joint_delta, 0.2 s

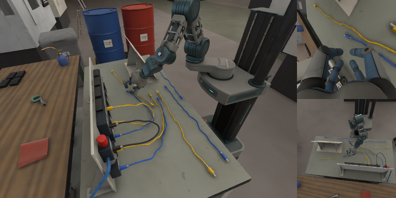R joints 35 -65 29 122 42 14 -74, 619 -106 101, 46 -49 -74, 16 87 -47, 34, tips 0 -26 157, 26 0 157, 0 27 157, -26 0 158. Torso joints 584. Base. Camera 693 653 632, -18 -74 -65, -96 28 -6

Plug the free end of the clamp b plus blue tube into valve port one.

R505526523478494504503501t500500500i500500500m500500500r500500500 B500500500
